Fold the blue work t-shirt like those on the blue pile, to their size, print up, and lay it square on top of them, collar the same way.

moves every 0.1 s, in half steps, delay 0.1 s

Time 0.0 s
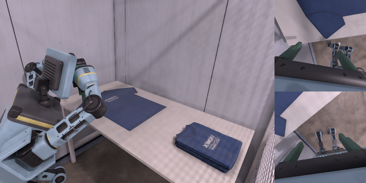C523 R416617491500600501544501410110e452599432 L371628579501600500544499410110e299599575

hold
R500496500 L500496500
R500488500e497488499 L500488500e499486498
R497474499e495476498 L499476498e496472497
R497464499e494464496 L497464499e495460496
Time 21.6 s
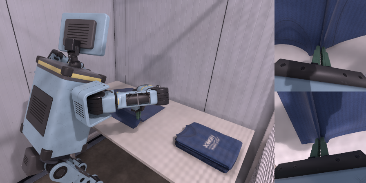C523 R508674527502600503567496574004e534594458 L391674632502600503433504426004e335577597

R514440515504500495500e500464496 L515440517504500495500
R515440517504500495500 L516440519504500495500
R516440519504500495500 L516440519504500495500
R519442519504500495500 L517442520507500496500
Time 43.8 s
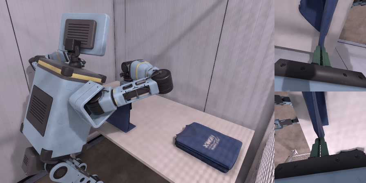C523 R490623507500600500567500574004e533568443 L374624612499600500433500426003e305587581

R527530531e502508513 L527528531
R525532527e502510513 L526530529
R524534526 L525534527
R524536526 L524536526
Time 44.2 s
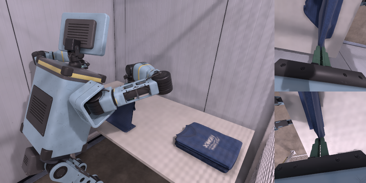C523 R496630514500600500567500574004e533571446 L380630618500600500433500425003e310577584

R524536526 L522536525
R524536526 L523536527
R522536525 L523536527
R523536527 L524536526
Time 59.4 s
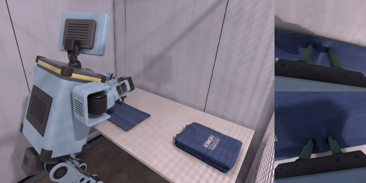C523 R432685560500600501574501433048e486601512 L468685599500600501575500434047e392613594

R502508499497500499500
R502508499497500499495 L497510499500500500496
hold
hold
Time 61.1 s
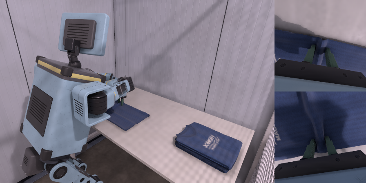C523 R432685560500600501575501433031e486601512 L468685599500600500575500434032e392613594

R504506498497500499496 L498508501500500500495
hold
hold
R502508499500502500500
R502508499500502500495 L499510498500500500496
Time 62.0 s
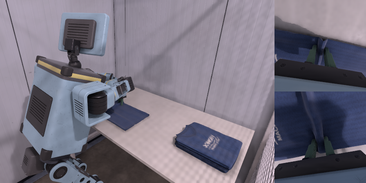C523 R432685560500600501574501433024e486601512 L468685599501600501575500434023e392613594

hold
L497508499500500500500
hold
R502506499497500499496 L500510500500500500495
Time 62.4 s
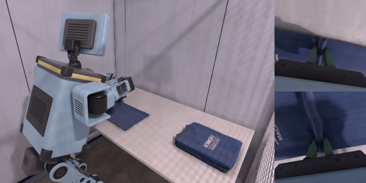C523 R432685560500600501574501433019e486601512 L468685599500600501575500433020e392613594

hold
hold
hold
R502508499500500500495 L498508501498500501496
hold
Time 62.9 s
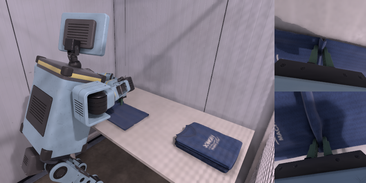C523 R432685560500600500574500433016e486601512 L468685599500600501575501433015e392613594

hold
hold
R502506499500500500494 L499510498500500500494
R502506499500500500494 L499508498500500500494
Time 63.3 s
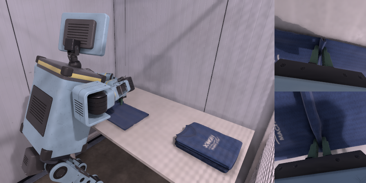C523 R432685560500600501574501433008e486601512 L468685599500600500574500433008e392613594

hold
R500506500497500499500
hold
hold
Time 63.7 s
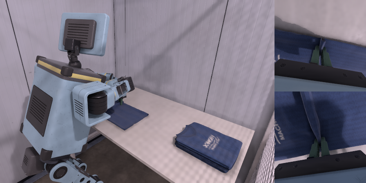C523 R432685560500600500574500433007e486601512 L468685599500600501574500433008e392613594

hold
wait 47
R503492501 L498496501
R503476501 L498480501
R501458502 L501458502
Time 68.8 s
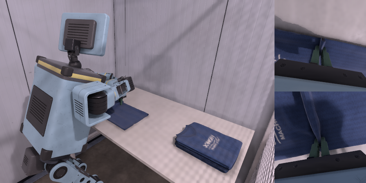C523 R432683560500600500574500433007e486601512 L467684599500600500574500433008e392613594

R498444501501500502500 L501442502
R499438498504500503500e515460494 L500438500501500502500
R500438500505500504500e515458494 L500440500
R499440503505500504500 L502438499503500501500e501464506
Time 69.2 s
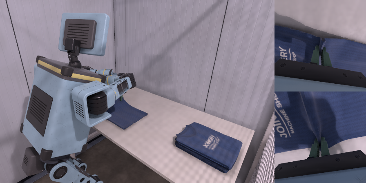C523 R432671560499600502574502433007e488594511 L467672599500600501574501433008e391608596

R498440501505500504500 L500440500e498464505
R498438501505500504500 L500440500503500501500e499466503
R500440500505500504500 L498440501e501470502
R501440502505500504500 L501440502501500502500e501470502
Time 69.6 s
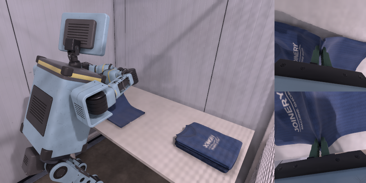C523 R432658560496600505574507433007e492586509 L468659599500600503574502433008e391601597

R499440503505500504500 L499440503e501470502
R498440501505500504500 L498440501501500502500e504470500
R498438501505500504500 L498436501503500501500
R498440501505500504500 L500440500503498501500
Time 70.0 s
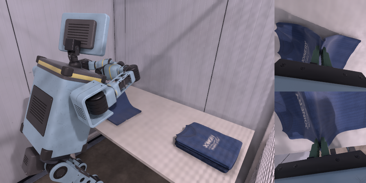C523 R432645560492599509574512434007e494580506 L467645600499600503574503433008e391594597

R498440501505498504500 L498442501503498501500
R499438503505498504500 L497440504504498503500
R498438501505498506500 L497438504504498503500
R496440502507496505500 L496438505503496501500
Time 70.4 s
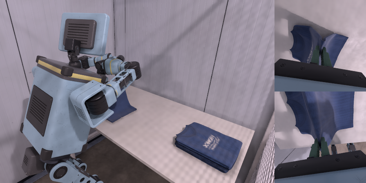C523 R431632561489599513574517435007e497574504 L467632600498600506575505434008e391588597

R496440502507496505500 L494440505504496500500e498462496
R495440503505496504500e503472489 L492440506505496502500
R496440502505496504500e501472488 L490440507504496503500e502476495
R495440503505496506500e502476490 L488440508504494503500e499466494
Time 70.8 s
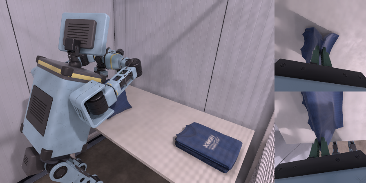C523 R430619561485597517575522438007e498569501 L465619601497600509577508437008e391580596

R496442505505492506500e504484491 L485446510504492503500e492450493
R495442503505488506500e501484493 L480440513505488502500e486442491
R494448501505484506500e500490496 L472446516504484503500e482448491
R493454504505482506500e499492498 L468454521504482503500e478454491
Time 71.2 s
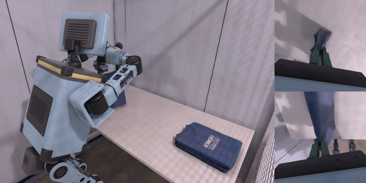C523 R429606561479596519578528444007e498565499 L461607603495599511581511443008e390571594

R491456505505482504500 L464456523504482503500e476456492
R491456505505484504500 L460456523504482503500e471458492
R490460503505482506500 L458460524502482504500e470460490
R491464505505482506500 L457464522502480504500e471468492
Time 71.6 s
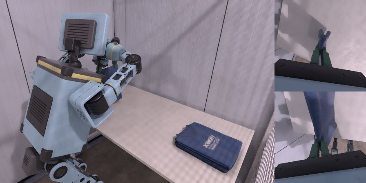C523 R428597562473594520583533456007e497563499 L453597608492599512588513454008e384562593

R491466505503480505500 L459466521504480503500e473478496
R492468506503478505500 L457468522504478503500e474482498
R492470506501478506500 L458470519501478502500e473480496
R494474505500478504500 L457472517501478502500e471474492
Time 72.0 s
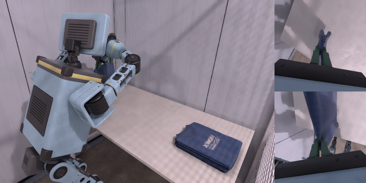C523 R426590563466592517588538470007e496563500 L444590612488599512594515469008e378556592

R494476505502478504500 L456476516502478504500
R492478506503478505500 L454476515502478504500
R493480508501478506500 L454480515501478502500
R495484507500480504500 L458484515503480501500
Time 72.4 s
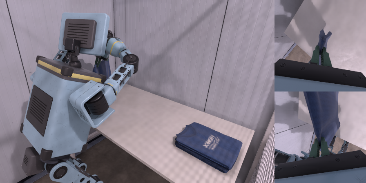C523 R424584564460591512590541485007e493563502 L435585616485598511597517484008e372552591

R496488506502482504500 L462488513503482501500
R497492504502486504500 L471490508501486502500
R499494503501492502500 L479494504501490502500
R499498503500496500500 L490498503
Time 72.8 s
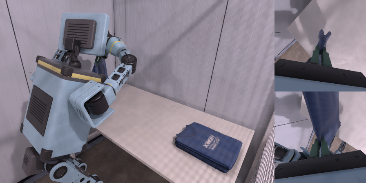C523 R424582566457590508590544497007e490564504 L427582618483598510598517497008e366552591

hold
L500500500
hold
hold
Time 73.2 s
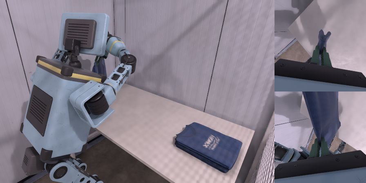C523 R423582566457590507590543497007e489564505 L426582618483598510598518497008e366552591

hold
hold
hold
hold
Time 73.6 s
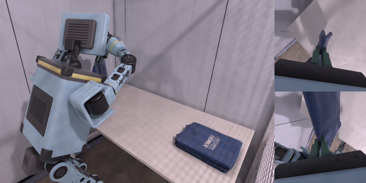C523 R424582566457590507590543497007e489564504 L427582618483598510598518497008e366552591

hold
hold
hold
hold
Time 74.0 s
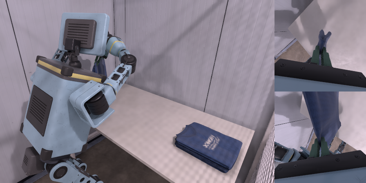C523 R424582566457590507590543497007e489564504 L427582618483598510598518497008e366552591

hold
hold
hold
hold
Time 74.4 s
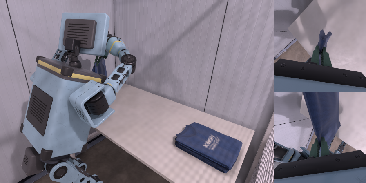C523 R424582566457590507590543497007e489564504 L427582618483598510598518497008e366552591

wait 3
B501499499
B502496495
B505492490
B507488485
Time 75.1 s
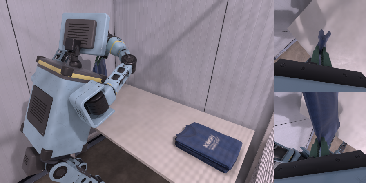C523 R425582565457590508590543496007e490564504 L429582618483598510598517496008e367552591

B510484480
B512480475
B514476471
B515473467
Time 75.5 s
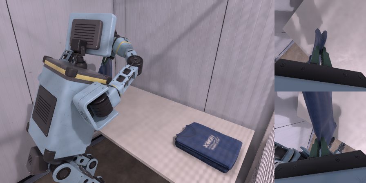C523 R440582562458590510590543491007e499564497 L447582614484598511598518490008e382552591

B517470463
B518468460
B520465457
B521463455
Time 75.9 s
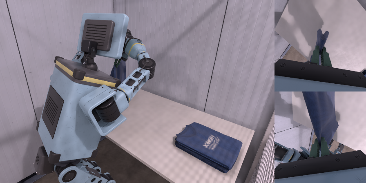C523 R465582553459590515588543481007e516564482 L478582604485598513596518479008e409552589

B521462453
B522461452
B522460451
B522460451
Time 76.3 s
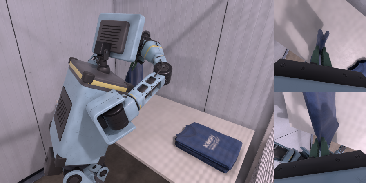C523 R495582538461590521584543468007e535564461 L515582586487598515592518466008e444552582

B522460451
R499498498 B522461452
B521462454
B520464456
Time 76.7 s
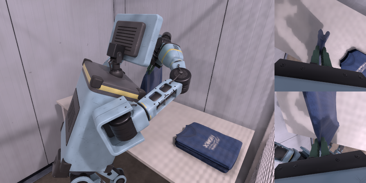C523 R523582518465590526579544457007e552564436 L550582563489598517586518453008e480552569

B519466458
B518468460
B517471464
B515475468
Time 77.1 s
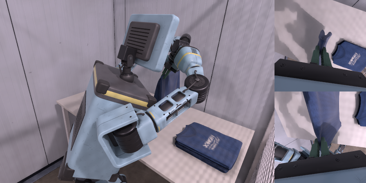C523 R545582498468590530573544447007e563564413 L577582539491598518580518442008e508552553

B513478472
B511481476
B509485482
B507489486
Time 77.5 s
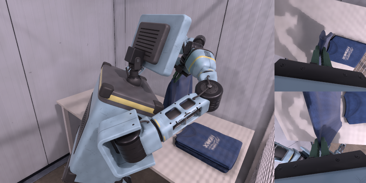C523 R557582484471590533568544442007e569564396 L592582522493598519575518436008e527552541

B504493491
B502497496
hold
hold
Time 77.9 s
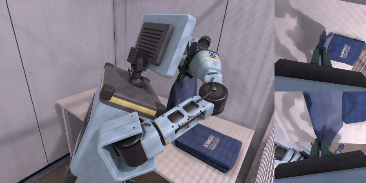C523 R560582479472590533567544440007e571564390 L596582518493598519574518435008e533552536

hold
hold
hold
hold
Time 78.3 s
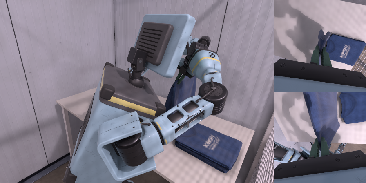C523 R560582480472590533567543440007e571564391 L596582518493598519574518435008e532552537

hold
hold
hold
hold
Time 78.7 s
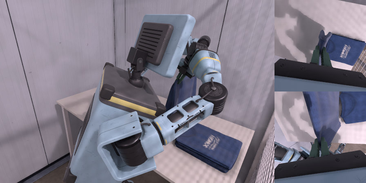C523 R560582480472590533567543440007e571564391 L596582518493598519574518435008e533552536

hold
hold
hold
hold
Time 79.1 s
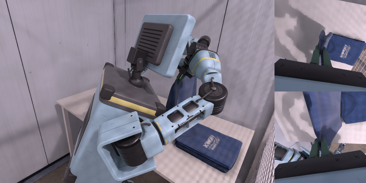C523 R560582480472590533567543440007e571564391 L596582518493598519574518435008e533552536

hold
hold
hold
hold
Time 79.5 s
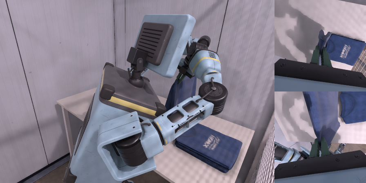C523 R560582480472590533567543440007e571564391 L596582518493598519574518435008e533552536

hold
hold
hold
hold
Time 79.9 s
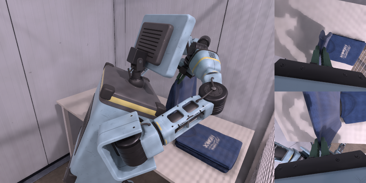C523 R560582480472590533567543440007e571564391 L596582518493598519574518435008e533552536

hold
hold
hold
hold
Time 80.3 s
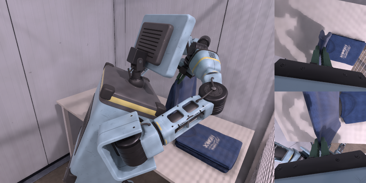C523 R560582480472590533567543440007e571564391 L596582518493598519574518435008e533552536

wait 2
R504508495 L504508495
R510516488499500498500 L511516490499500498500
R519526481496498497500 L517524485
R522530477496498497500 L520528483498500496500
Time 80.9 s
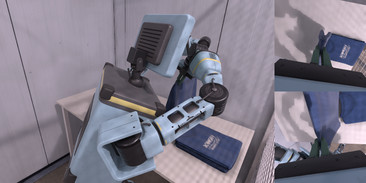C523 R561584479472590533567543440007e572565389 L597584517494598519574517435008e533553536

R524532476 L523532479498500496500
R523532475496498497500 L523532479498500496500
R526532476 L525530478498500496500
R526530476496500497500 L525530478498500496500
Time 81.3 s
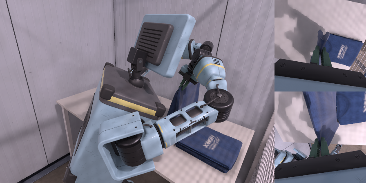C523 R566590474473591531569540440007e575569385 L602590513496598518574515435008e537555535

R526530476496500497500 L525530478498500496500
R526530476495500496500 L526530476500500496500
R527530475 L526530476500500496500
R527528475498500496500 L527530475498502496500e518506482
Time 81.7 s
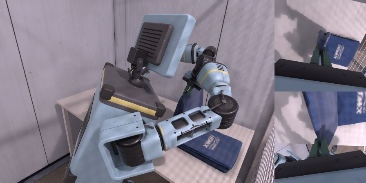C523 R572597469475593528570537439007e577573381 L607597508498599517575512435008e541558532

R527528475496500497500 L528528476498502496500
R527528475496500497500e506506477 L528528476498500496500
R526528476496500497500 L527528475500500496500
R526528476498500496500 L526528476500502496500
